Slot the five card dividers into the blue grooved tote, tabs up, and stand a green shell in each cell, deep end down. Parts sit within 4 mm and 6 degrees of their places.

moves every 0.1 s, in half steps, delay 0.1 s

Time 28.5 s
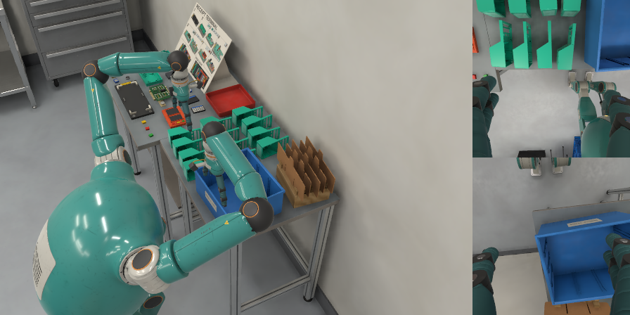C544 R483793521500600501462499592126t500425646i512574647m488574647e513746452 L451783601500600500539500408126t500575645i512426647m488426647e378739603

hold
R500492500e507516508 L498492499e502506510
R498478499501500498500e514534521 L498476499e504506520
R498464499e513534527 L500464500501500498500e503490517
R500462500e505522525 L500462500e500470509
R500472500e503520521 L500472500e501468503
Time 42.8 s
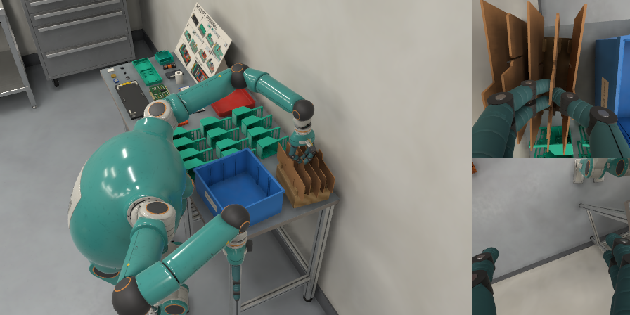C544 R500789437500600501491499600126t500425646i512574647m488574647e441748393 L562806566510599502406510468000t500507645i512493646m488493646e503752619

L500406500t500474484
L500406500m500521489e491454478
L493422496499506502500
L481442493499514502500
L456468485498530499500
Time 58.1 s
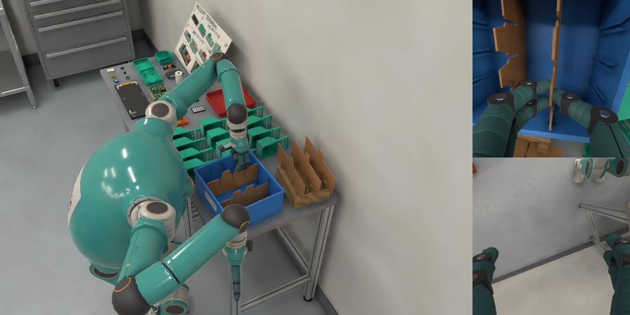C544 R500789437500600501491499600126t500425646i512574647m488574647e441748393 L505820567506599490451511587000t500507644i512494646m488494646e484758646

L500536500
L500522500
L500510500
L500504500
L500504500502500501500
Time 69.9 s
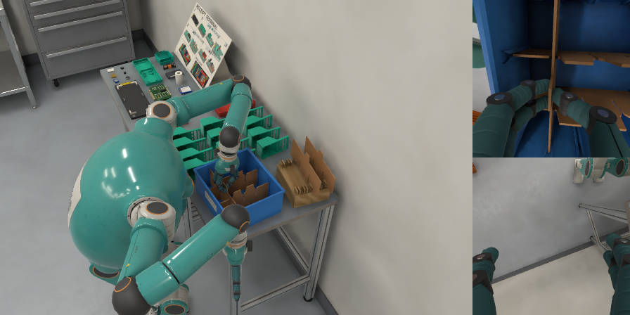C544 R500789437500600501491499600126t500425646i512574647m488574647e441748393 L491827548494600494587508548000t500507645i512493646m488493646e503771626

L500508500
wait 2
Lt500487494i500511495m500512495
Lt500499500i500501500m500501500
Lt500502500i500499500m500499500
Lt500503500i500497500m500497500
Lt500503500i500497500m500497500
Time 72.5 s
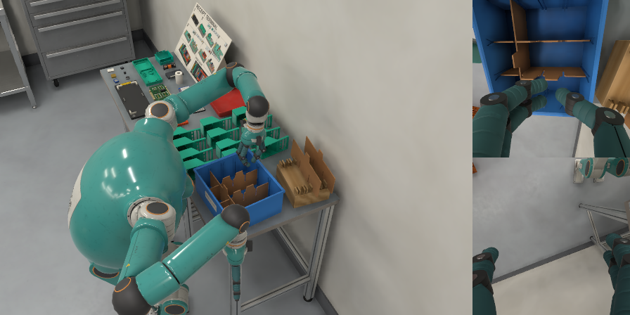C544 R500789437500600501491499600126t500425646i512574647m488574647e441748393 L517798556493600495590509543009t500514645i512487646m488487646e499759630

L615496538501508498500e510490480
L616502536501508498500e517496471
L614508537501508498500e518488464
L612504536501508498500e521490454
L608502534501508498500e528496440
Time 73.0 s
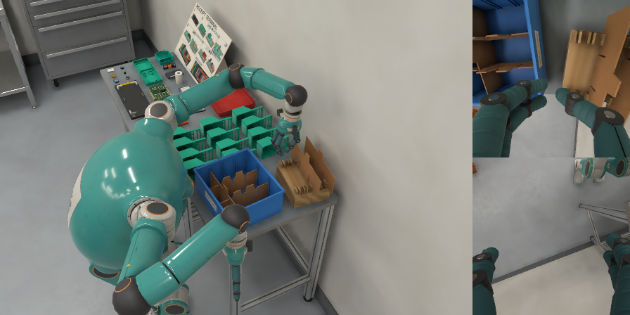C544 R500789437500600501491499600126t500425646i512574647m488574647e441748393 L547796567491600496593510536009t500514645i512487646m488487646e502756623

L588508529
L562504520502504496500
L535504511
L514502503
hold
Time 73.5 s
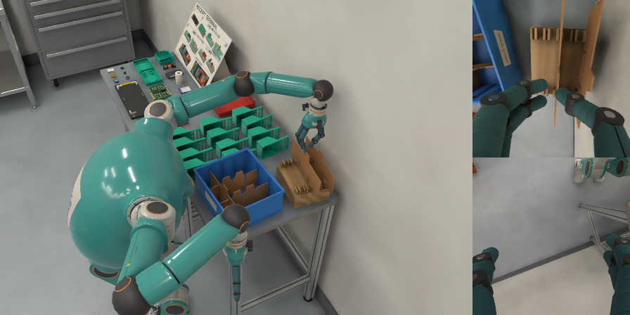C544 R500789437500600501491499600126t500425646i512574647m488574647e441748393 L567796574492600497595509531009t500514645i512487646m488487646e508756611

hold
hold
L502510501
L506522501499500502500
L509536500500500504500
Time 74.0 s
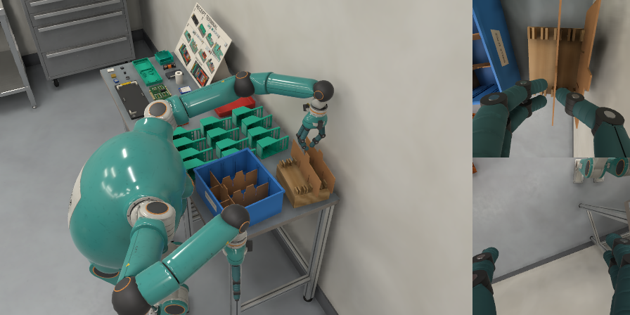C544 R500789437500600501491499600126t500425646i512574647m488574647e441748393 L568797574493600497595508531009t500514645i512487646m488487646e508756611

L510542498
L507538499
L502530501499498502500
L498528499
L496528498500500500500
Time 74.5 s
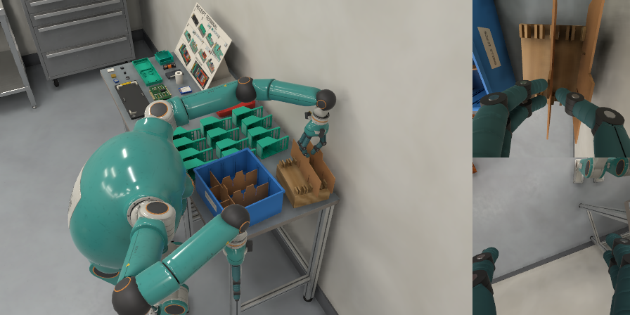C544 R500789437500600501491499600126t500425646i512574647m488574647e441748393 L570806574490599497594511532009t500514645i512487646m488487646e509761609

L498522499
L498516499
L500508500
hold
hold
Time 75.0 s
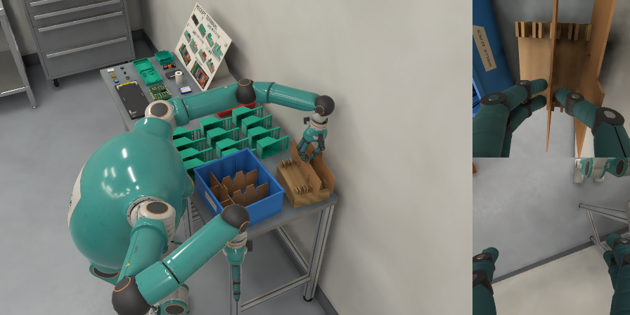C544 R500789437500600501491499600126t500425646i512574647m488574647e441748393 L569811573490599497594511532009t500514645i512487646m488487646e509764611

hold
Lt500496500i500504500m500505500
hold
Lt500496500
Lt500496500i500499500m500500499
Lt500496500m500499499
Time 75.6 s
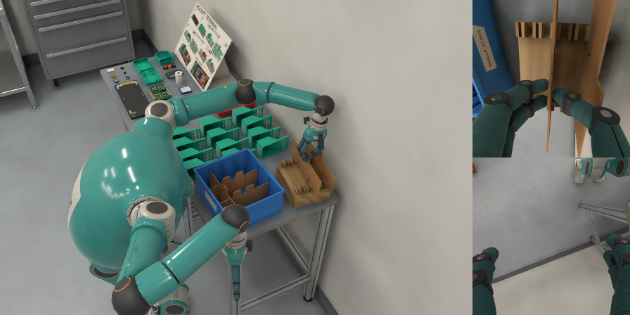C544 R500789437500600501491499600126t500425646i512574647m488574647e441748393 L569811573490599497594511532003t500510645i512490646m488490647e509764611

Lt500496500
L500494500t500494497i500506498m500507498
L500482500t500485491i500515494m500516494
L498460499t500477484i500522490m500524489e499474493
L496438498t500476484e496462489
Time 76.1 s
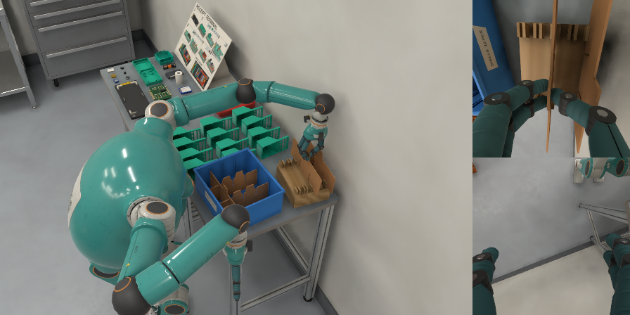C544 R500789437500600501491499600126t500425646i512574647m488574647e441748393 L569808573490599497594511532000t500506644i512491646m488491646e509763611

L484430496
L463434488501498498500
L438452480503494499500i500520490e478466540
L412474474504492500500e469466552
Re500502500 L397494468504492502500e469476554
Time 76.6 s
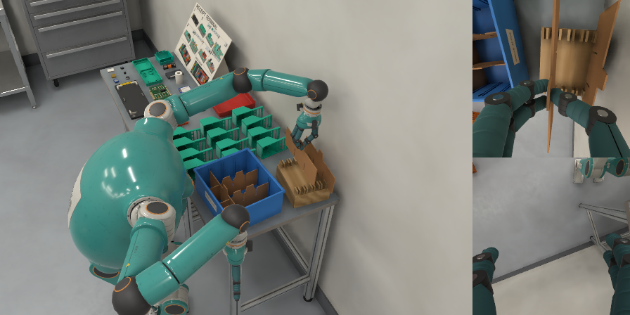C544 R500789437500600501491499600126t500425646i512574647m488574647e441748393 L559793570491600498593509535000t500505644i512491645m488492646e506754614

L394500467504492502500e472486546
L395504469504490502500e477492538
L395494468504490500500e477482529
L394500467504490502500e483482516
L395498465504492502500
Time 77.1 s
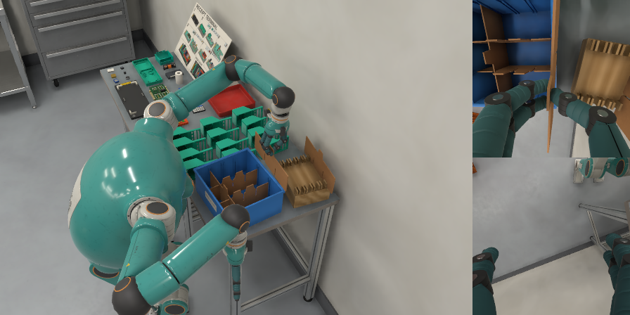C544 R500789437500600501491499600126t500425646i512574647m488574647e441748393 L531793562492600501590507543000t500505644i512491645m488492646e499749626

L396500466504492502500
L402500468504492502500
L419500475502492501500
L445500481e496484496
L470500489499498502500
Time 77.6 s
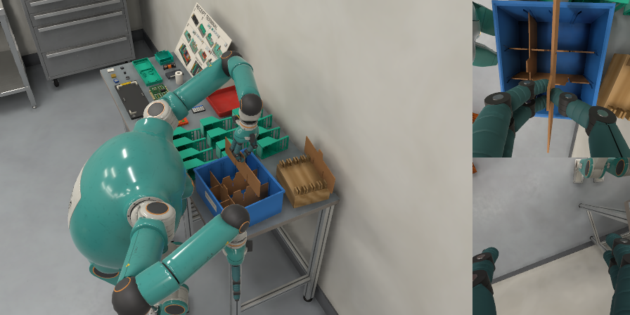C544 R500789437500600501491499600126t500425646i512574647m488574647e441748393 L506793554492600503587505549000t500505644i512491645m488492646e496744626

hold
hold
hold
hold
L502502501499500502500
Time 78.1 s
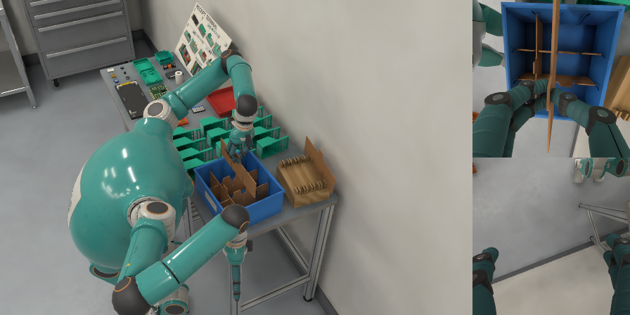C544 R500789437500600501491499600126t500425646i512574647m488574647e441748393 L503793553491600502587506550000t500505644i512491645m488492646e496743626

L504504502500500504500
L505506503500500504500
L506506501
L505508503499500502500t500477486m500522489
L502512501
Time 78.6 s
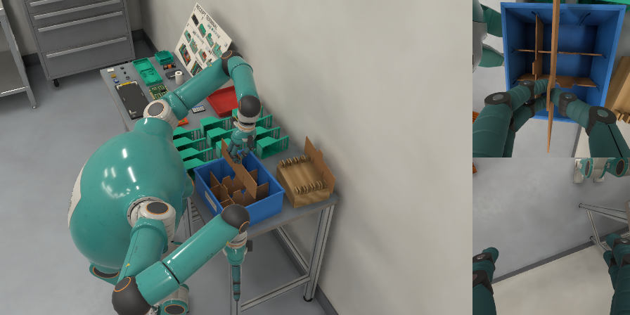C544 R500789437500600501491499600126t500425646i512574647m488574647e441748393 L504794553489599502586509550000t500505644i512491645m488492646e496744626

L500520500
L500524500
L502518496
L503510495
L502506496496500498500
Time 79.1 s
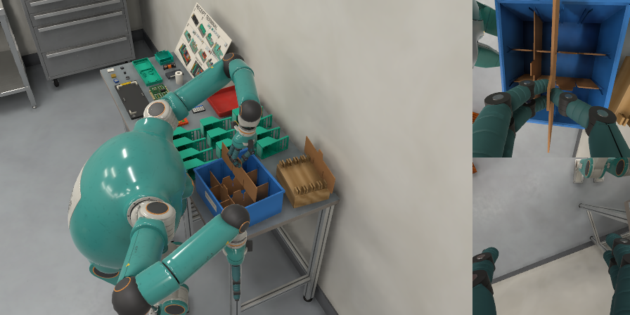C544 R500789437500600501491499600126t500425646i512574647m488574647e441748393 L505799553488599502586509549000t500505644i512491645m488492646e497747627

L501508498495500497500
L498512504492500494500
L496516507490500493500
L496522509491500496500
L496526507
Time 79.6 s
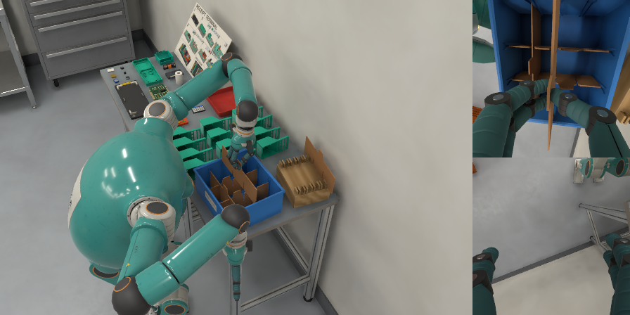C544 R500789437500600501491499600126t500425646i512574647m488574647e441748393 L504802554492600496587509549000t500505644i512492645m488492646e496749630

L497536505498500499500
L498548504e501516507
L498560504
L499566502
L500568500
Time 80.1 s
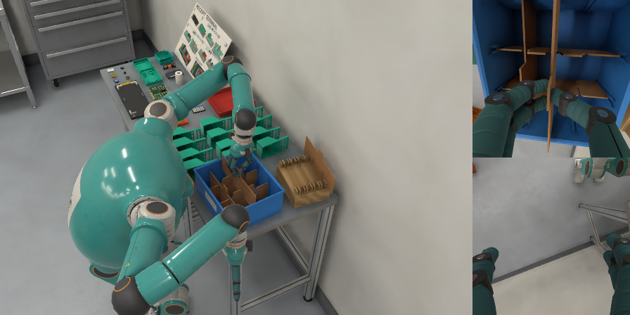C544 R500789437500600501491499600126t500425646i512574647m488574647e441748393 L504815555493600494587509548000t500505644i512492645m488492646e495754633

L500562500
L500550500
L500534500
L500520500t500478486m500523488
L500512500
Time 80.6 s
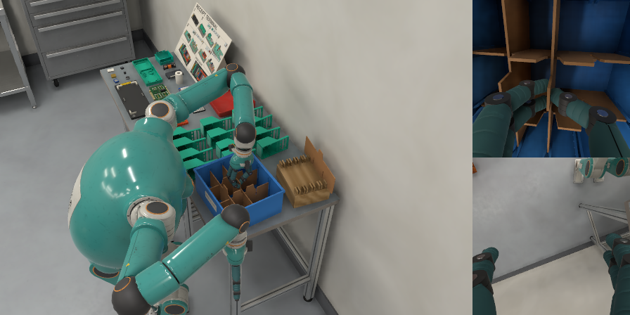C544 R500789437500600501491499600126t500425646i512574647m488574647e441748393 L504828555493600494587509548000t500505644i512492645m488492646e498762633

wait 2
Lt500488494i500510496m500512495
Lt500500501i500501500m500501500
Lt500501500i500499500m500499500
Lt500502500i500497500m500497500
Lt500502499
Li500498500m500498500
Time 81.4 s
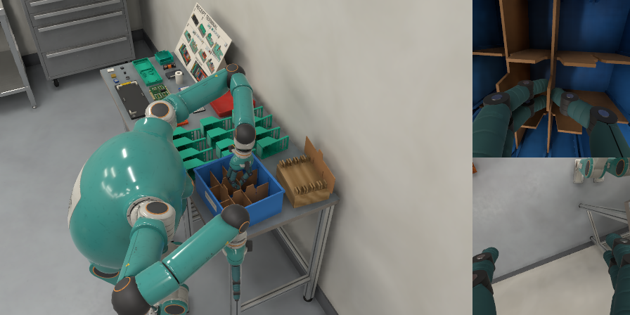C544 R500789437500600501491499600126t500425646i512574647m488574647e441748393 L504829555493600494587509548001t500508644i512490646m488490646e498763633

Lt500502500
Lt500503500i500501500
Lt500504501i500500501m500499500
hold
L500490500t500503501i500499500m500499500
L500476500i500499500e496480498
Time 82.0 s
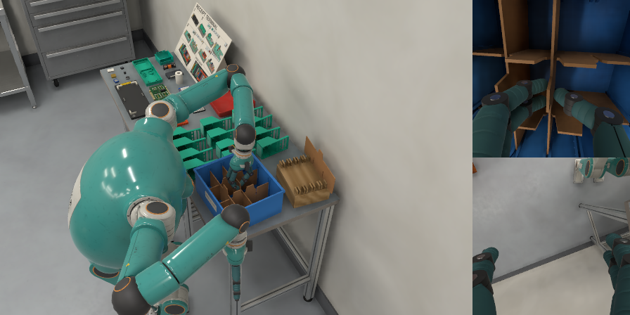C544 R500789437500600501491499600126t500425646i512574647m488574647e441748393 L504829555493600494587509548007t500512645i512488647m488488646e498763633

L504454502500496500500e492470503
L510430503500488500500e489462504
L523412507500472500500e481456506
L542402514502454501500e478446504
L554410518502438501500
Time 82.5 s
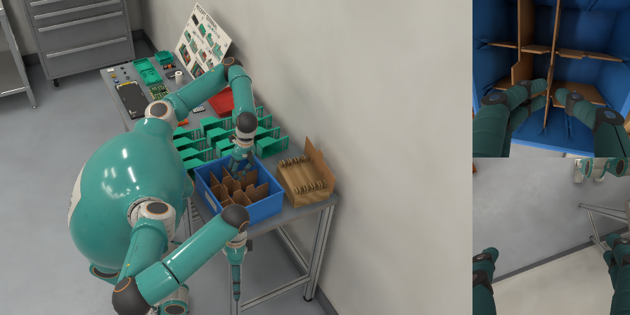C544 R500789437500600501491499600126t500425646i512574647m488574647e441748393 L506814556494600493581509557009t500514645i512487646m488487646e495754634

L562420520503428499500
L565446522502426501500
L568472521502424501500
L565492522502424501500e500492496
L565500522503424499500e502490492
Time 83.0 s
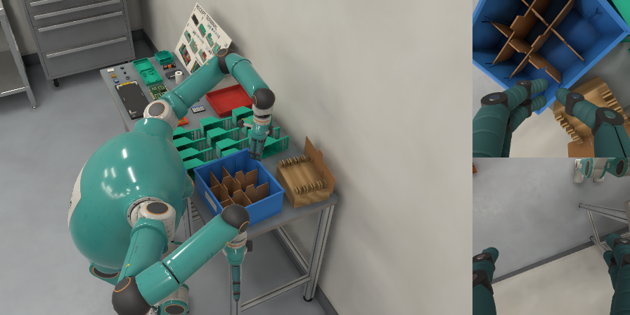C544 R500789437500600501491499600126t500425646i512574647m488574647e441748393 L523796561498600491530509595009t500514645i512487646m488487646e491747634

L566500520503424499500e504494491
L564502519503424499500e508498488
L563502521503424499500e510496485
L565500522500424500500e512494481
L566500520500424500500e513496479
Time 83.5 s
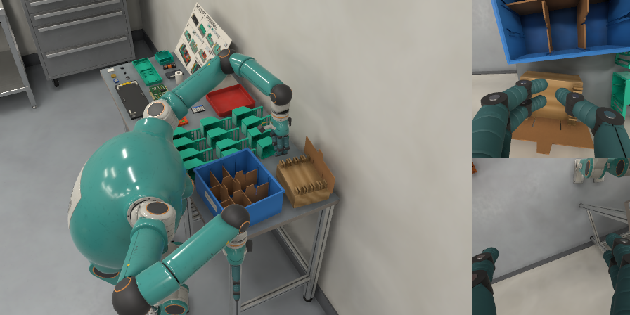C544 R500789437500600501491499600126t500425646i512574647m488574647e441748393 L541796567504600493460508591009t500514645i512487646m488487646e493745631

L566502520503424499500e518498473
L566502520503424499500e520498470
L566500520500424500500e517498471
L565502522500424500500e522502466
L566500520502424501500e524502456
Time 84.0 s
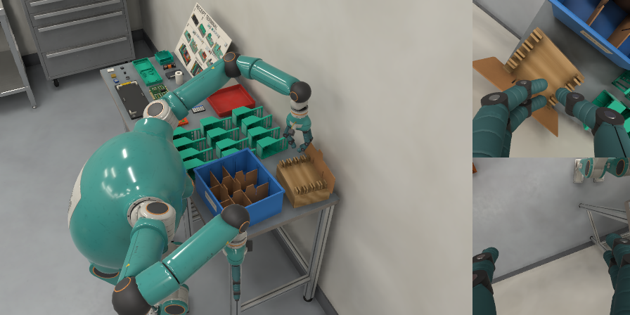C544 R500789437500600501491499600126t500425646i512574647m488574647e441748393 L559796573507600497410508542009t500514645i512487646m488487646e498744624

L564502519502426501500
L561502517503430499500
L552502517503440499500
L535502511501460498500
L520500505501478498500
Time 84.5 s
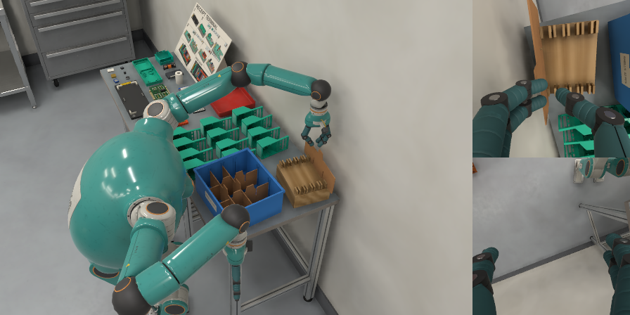C544 R500789437500600501491499600126t500425646i512574647m488574647e441748393 L576796578507600502403507478009t500514645i512487646m488487646e505747611

L507500504
L502500501500498500500
hold
hold
L503510499
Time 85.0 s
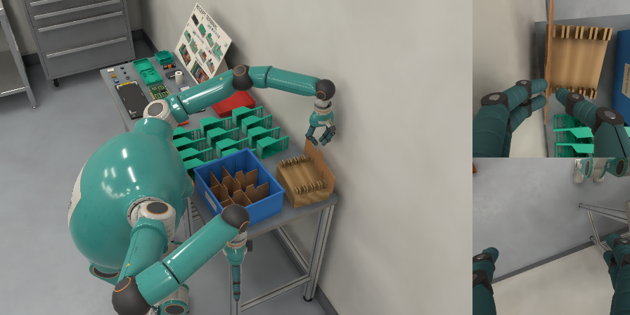C544 R500789437500600501491499600126t500425646i512574647m488574647e441748393 L578796579507600502406508468009t500514645i512487646m488487646e506747609

L506520501501500498500
L508534502
L509542504502500496500
L507538504
L505528503e501508503
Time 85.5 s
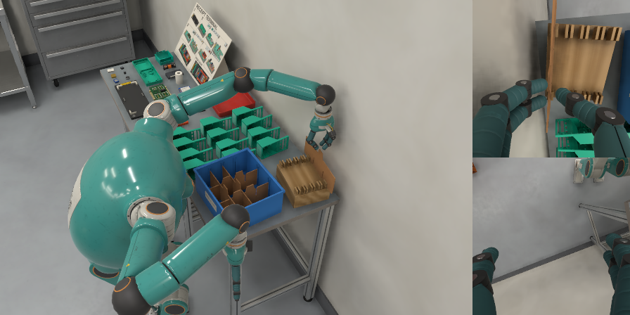C544 R500789437500600501491499600126t500425646i512574647m488574647e441748393 L580803579509600503406509468009t500514645i512487646m488487646e507751610

L504528500e503508499
L503528499e502510501
L502524501e504510502
L502514501
hold
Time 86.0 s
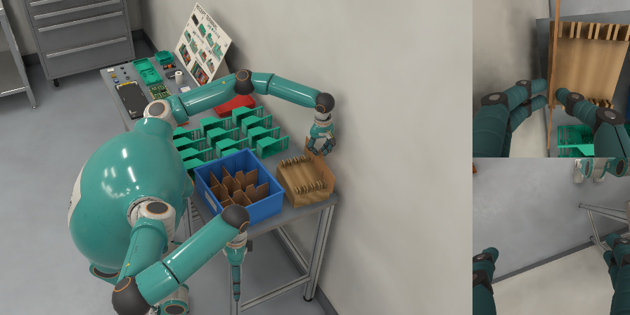C544 R500789437500600501491499600126t500425646i512574647m488574647e441748393 L581810580509600503406510468009t500514645i512487646m488487646e507753610

L500502500
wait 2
Lt500497500i500504500m500504500
Lt500496500m500505500
Li500505500
Lt500496500i500505500m500505500
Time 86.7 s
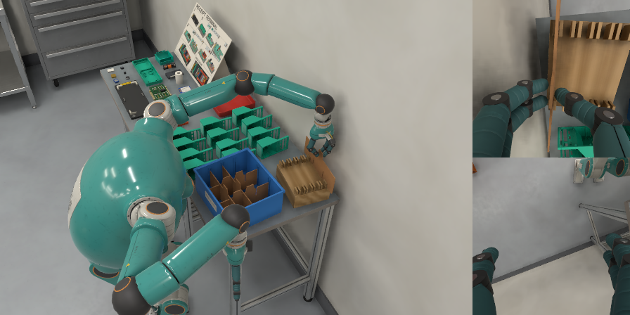C544 R500789437500600501491499600126t500425646i512574647m488574647e441748393 L581811580509599503406510468005t500512645i512490647m488489647e507754610

Lt500496500i500505500m500505500
Lt500496499i500503499m500503499
Lt500486492i500511494m500511494
Lt500476485i500518489m500518489
L500498500t500474483i500521488m500521488
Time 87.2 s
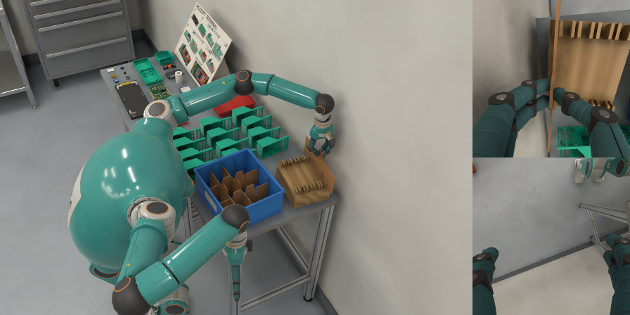C544 R500789437500600501491499600126t500425646i512574647m488574647e441748393 L581811580509599503406510468000t500509645i512493647m488493647e507754610

L500484500
L500466500
L495440497t500475485
L485422495
L456428489498496499500e474452525
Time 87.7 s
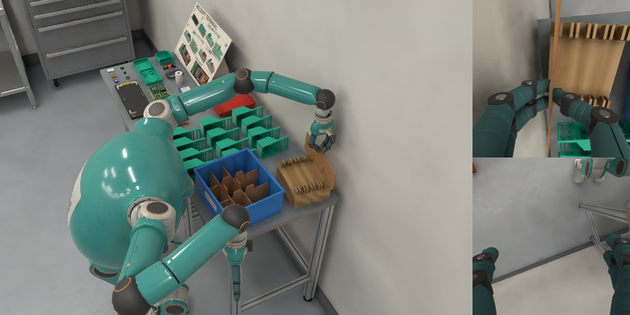C544 R500789437500600501491499600126t500425646i512574647m488574647e441748393 L581804580509599503406510468000t500507644i512494646m488494646e507751609

L426448483497494501500e461454552
L400472477496492500500e452460568
L386490472496490498500e449468571
L378500470496490500500e450476564
L377498469496490500500e451478554
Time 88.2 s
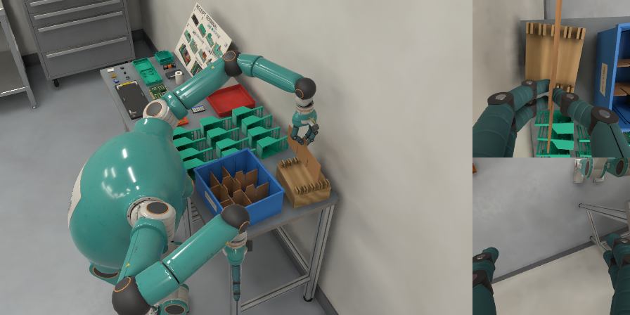C544 R500789437500600501491499600126t500425646i512574647m488574647e441748393 L560793574511599501408511462000t500507644i512494646m488494646e496740623

L378500470496490500500e456482543
L380500471496490500500e457482537
L383498470496490500500e461480528
L391500472496490500500e467482521
L419500479496492500500
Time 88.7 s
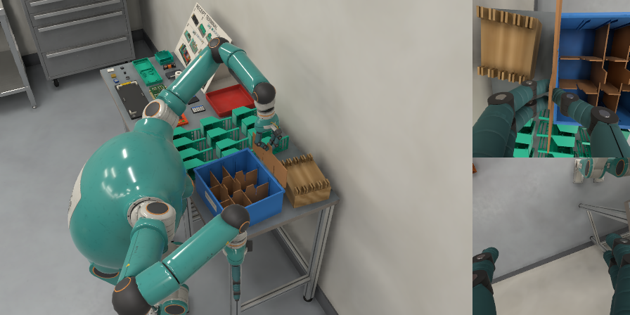C544 R500789437500600501491499600126t500425646i512574647m488574647e441748393 L527793566513599498412510454000t500507644i512494646m488494646e484734634

L446500486
L475500492
L493500496
L500500500499500502500
hold
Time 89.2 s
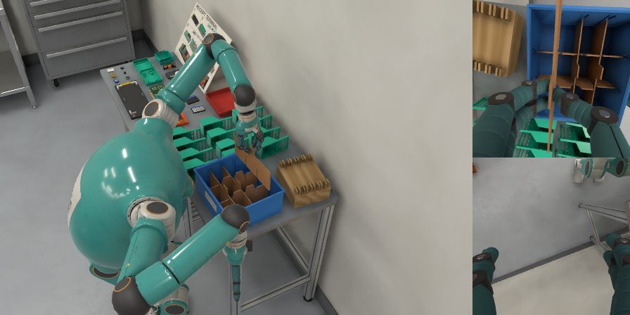C544 R500789437500600501491499600126t500425646i512574647m488574647e441748393 L514793563513599496414510450000t500507644i512494646m488494646e480732636

hold
L499502502
L498504504503498499500
L498504504504498497500
L498504504504500497500
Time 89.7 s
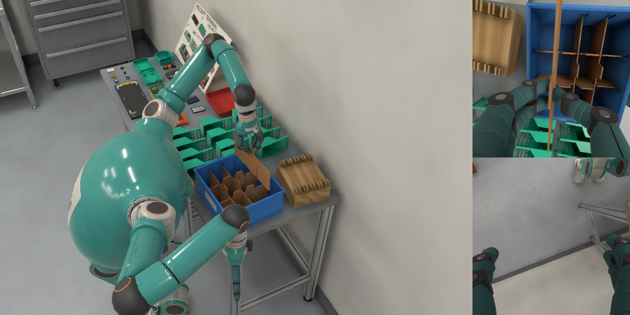C544 R500789437500600501491499600126t500425646i512574647m488574647e441748393 L514793563513599497414509450000t500507644i512494646m488494646e480732636

L498508504
L499512502
L500520500
L500524500
L498518504
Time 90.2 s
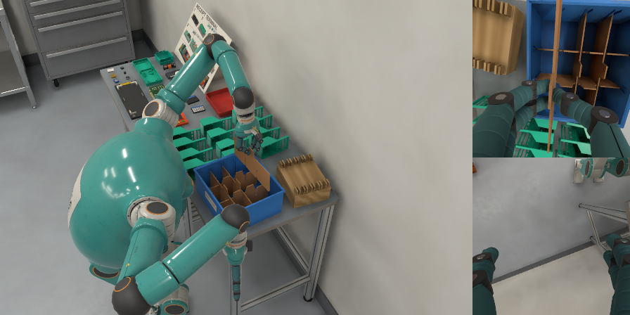C544 R500789437500600501491499600126t500425646i512574647m488574647e441748393 L514796564514599498414511450000t500507644i512494646m488494646e481733636

L497510505
L497506505502500501500
L499508502505500503500
L502512496509500504500
L504518493511500505500
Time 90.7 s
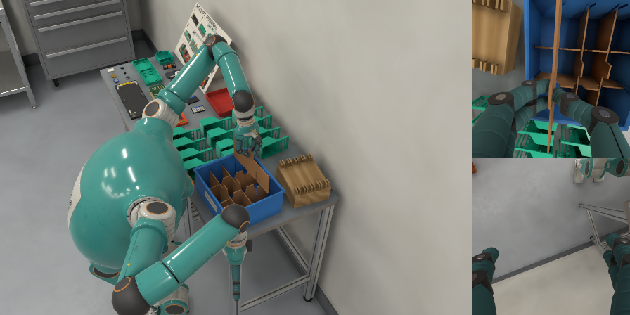C544 R500789437500600501491499600126t500425646i512574647m488574647e441748393 L514799565513599500414511450000t500507644i512494646m488494646e482734636

L503524495509500504500
L503530495505500503500
L502538496
L502548496e515512492
L501558498e517518493
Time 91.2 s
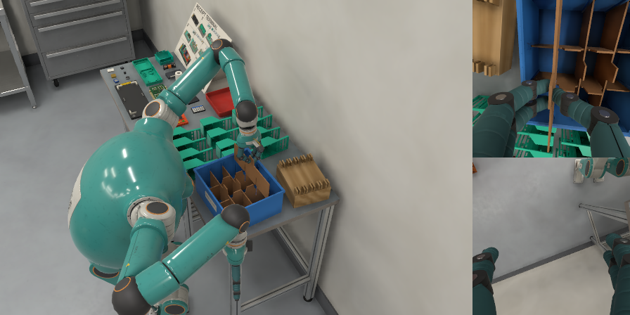C544 R500789437500600501491499600126t500425646i512574647m488574647e441748393 L514806563510599506414512451000t500507644i512494646m488494646e488735631

L500566500e519522494
L502566501500498500500
L500562500
L500550500
L500534500
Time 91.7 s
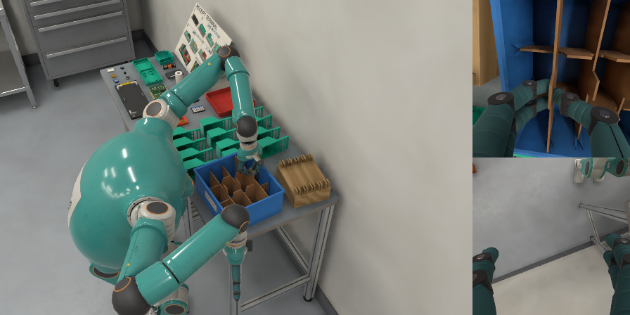C544 R500789437500600501491499600126t500425646i512574647m488574647e441748393 L515823563510599506414511450000t500507644i512494646m488494646e493741629

L500522500
L500512500
L500504500
hold
hold
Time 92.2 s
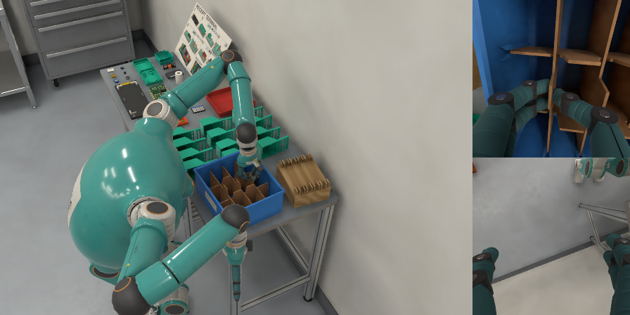C544 R500789437500600501491499600126t500425646i512574647m488574647e441748393 L515829563510599506414511450000t500507644i512494646m488494646e495744629

Lt500487494i500511495m500511495
Lt500501500i500501500m500501500
Lt500501500i500499500m500499500
Lt500502500i500497500m500497500
Lt500503499i500496499m500496499
Lt500508500i500491500m500491500
Lt500508500
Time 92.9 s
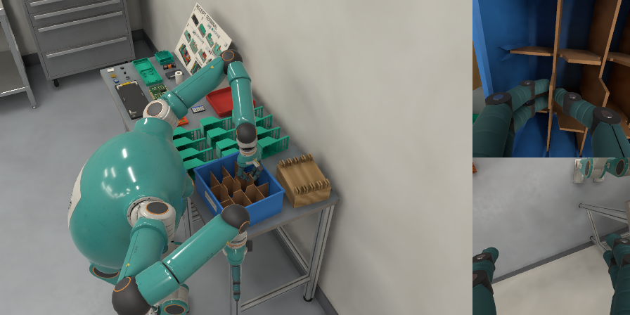C544 R500789437500600501491499600126t500425646i512574647m488574647e441748393 L515829563510599506414511450003t500511645i512491646m488491646e495744629

Lt500506501
Li500497501
hold
Li500499500m500499500
hold
L500490500
